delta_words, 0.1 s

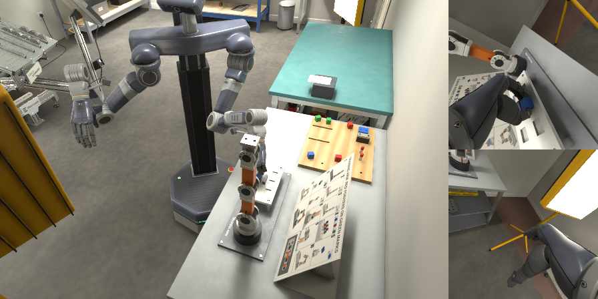R -534 714 899, 0 100 0, 18 0 -98, 96, tips 15 -12 123, 21 106 124, 4 106 125, -13 107 122, -28 104 102. L 108 878 807, 30 95 -12, 38 0 93, 21, tips 15 -27 124, 23 -63 126, 6 -64 125, -10 -43 56, -22 -42 51. Base. Camera 972, -2 67 74, 100 3 0

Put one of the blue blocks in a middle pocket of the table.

R right 0 tipaway 0 L near 1 tipaway 0 close 15t501490498i499506498m500503499r500500500l500500500 B500500500
